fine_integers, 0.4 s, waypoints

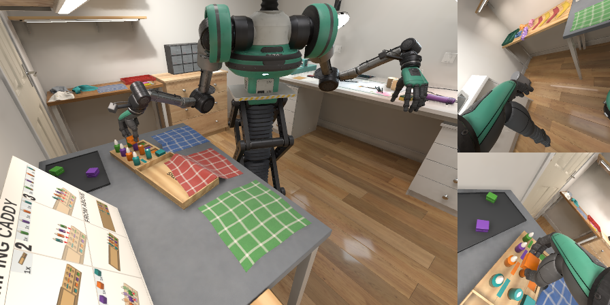R 98 -585 115, 0 -1 -100, -68 -73 1, 29, tips 15 24 124, 23 69 125, 6 68 126, -10 42 56, -22 42 51. L 240 503 221, 0 0 -100, -94 34 0, 96, tips 15 12 123, 21 -106 124, 4 -106 125, -13 -107 122, -28 -104 102. Base. Camera 940 -320 512, -84 14 -52, 18 98 -2
9837,-58503,11529,29149,-11445,0,2885,1519,2444,12440,2325,6860,12501,613,6799,12559,-990,4241,5608,-2153,4158,5131,23989,50259,22132,18086,-25655,-19,9600,1505,1200,12308,2110,-10568,12423,396,-10621,12529,-1254,-10690,12154,-2814,-10438,10221,0,0,0

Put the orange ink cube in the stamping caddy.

5250,-52893,8755,28533,-12956,-169,1438,1612,4226,11967,2236,6029,12309,576,5808,12233,-1042,4199,5649,-2113,4157,5132,24001,50261,22134,18084,-25654,-12,9600,1503,1200,12308,2112,-10568,12423,395,-10621,12529,-1256,-10690,12154,-2815,-10438,10221,-2,4,0
